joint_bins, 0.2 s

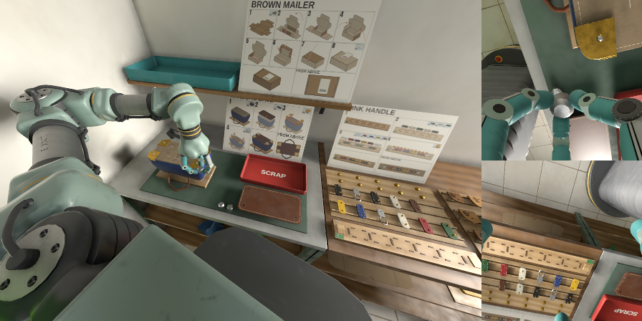R joints 110 72 -80 127 -121 140 95, 330 -348 1117, 0 0 -100, 0 100 0, 142, tips 0 -82 147, 71 41 147, -71 41 147. L joints 104 75 -101 133 -121 109 53, 339 347 989, 0 1 -100, 85 53 0, 18, tips 0 17 146, 15 -9 146, -15 -9 146. Torso joints 377. Base. Camera 94 41 1412, 59 35 -72, 50 -86 0

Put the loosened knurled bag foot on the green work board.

128 128 128 128 128 128 128 255 128 128 128 128 128 128 128 128 128 133 123 115 137 130 118 59 7 128 128 128 128 128 128 128 128 128 128 128 128 128
